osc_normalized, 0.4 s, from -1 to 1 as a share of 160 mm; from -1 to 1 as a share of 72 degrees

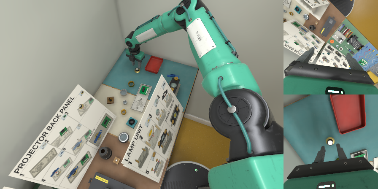R 309 -834 67, -1 0 -100, -80 60 0, 39. L 550 -82 474, 0 0 -100, 0 100 0, 110. Base. Camera 286 -143 853, 1 -50 -86, -99 8 -6

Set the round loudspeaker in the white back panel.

[0.007, -0.010, -0.136, 0.000, 0.000, 0.000, 0.29, 0.000, 0.000, 0.000, 0.000, 0.000, 0.000, -1.00, 0.000, 0.000, 0.000]
